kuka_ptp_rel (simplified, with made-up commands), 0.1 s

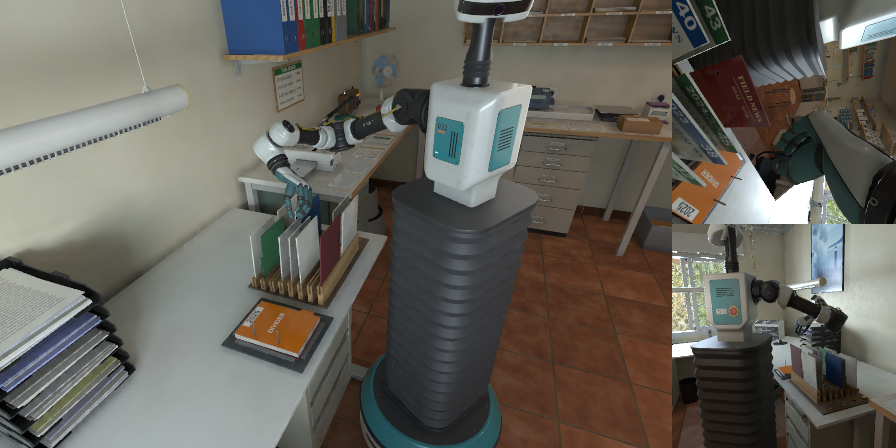R joints 9 63 115 114 -89 -112, 375 -279 333, 43 38 -82, -66 75 0, 14, tips 15 33 124, 21 62 126, 4 61 125, -12 61 121, -27 63 109. Torso joints 439. Base. Camera 821 577 864, -49 -71 -51, -81 58 -4

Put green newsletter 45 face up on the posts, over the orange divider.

PTP_REL {A1 0.12, A2 -0.21, A3 0.05, A4 -0.17, A5 -0.15, A6 0.18}
GRIP(14.0)
SET_base({forward -13.9, left -8.9, turn_left -1.69})
